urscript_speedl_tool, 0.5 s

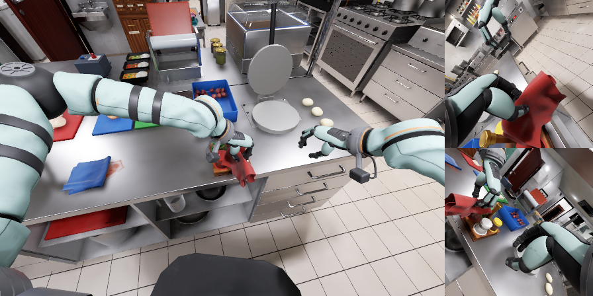R 231 364 299, -14 97 22, -51 -26 82, 23, tips 13 22 104, 18 57 106, 3 57 105. L 52 414 308, 1 100 1, -96 1 -29, 2, tips 13 -31 103, 18 -46 105, 3 -46 104. Base. Head 6 46. Camera 1426, -1 76 64, 100 1 0

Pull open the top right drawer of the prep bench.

speedl(in_tool([-0.002, -0.002, 0.000, 0.00, 0.00, 0.00]), a=5) # right
rq_move(184) # right
set_thumb([0.000, 0.000, 0.000]) # right
set_index([0.000, 0.000, 0.000]) # right
set_middle([0.000, 0.000, 0.000]) # right
speedl(in_tool([0.001, -0.002, 0.000, 0.00, 0.00, 0.00]), a=5) # left
rq_move(255) # left
set_thumb([0.000, 0.000, 0.000]) # left
set_index([0.000, 0.000, 0.000]) # left
set_middle([0.000, 0.000, 0.000]) # left
set_base([-0.078, -0.235, -0.351])
set_head([0.00, 0.00])
